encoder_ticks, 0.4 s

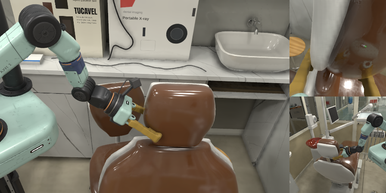R joints -76 47 119 42 -50 -21, 271 375 1135, 66 56 -50, 70 -69 16, 86. Torso joints 950. Camera 618 -46 1678, -53 57 -63, 71 71 5
1180,2586,3405,2529,1481,1806,86,950

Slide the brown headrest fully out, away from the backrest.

1153,2520,3402,2597,1522,1735,77,951
